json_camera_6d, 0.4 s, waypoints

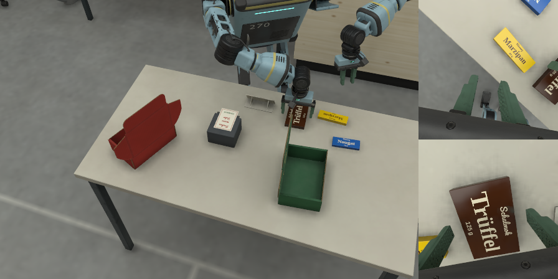R 381 -117 1848, 8 61 79, -96 -18 23, 110. L 579 -246 1784, 11 75 65, -98 18 -5, 32. Base. Camera 1445, -7 -62 -78
{"right": {"position": [0.381, -0.117, 1.848], "rotation": [-0.278, 0.769, -0.576, -0.958, -0.175, 0.229], "gripper": 0.110}, "left": {"position": [0.579, -0.246, 1.784], "rotation": [0.157, 0.631, -0.760, -0.981, 0.185, -0.050], "gripper": 0.032}, "base": [0.000, 0.000, 0.000]}

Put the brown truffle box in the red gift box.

{"right": {"position": [0.385, -0.108, 1.871], "rotation": [-0.278, 0.769, -0.576, -0.958, -0.175, 0.229], "gripper": 0.110}, "left": {"position": [0.579, -0.246, 1.784], "rotation": [0.157, 0.631, -0.760, -0.982, 0.185, -0.050], "gripper": 0.032}, "base": [0.000, 0.000, 0.000]}
